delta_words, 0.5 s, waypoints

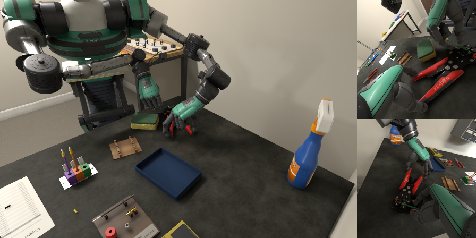R -70 434 755, 32 94 9, 19 3 -98, 5, tips 15 32 125, 16 60 125, 6 44 68, -10 41 61, -22 39 56. L 14 438 605, -2 100 -3, 98 3 21, 83, tips 15 -1 125, 23 -99 126, 6 -100 125, -10 -42 56, -22 -42 51. Base. Camera 457, 0 54 84, 100 0 0

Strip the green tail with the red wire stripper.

R up 24 near 7 tipright 1 close 5t500505500i500497500m500500506r500500504l501499504 L right 0 tipaway 0 close 15t502484501i500509501m500507500r500501500l501501501 B500500500
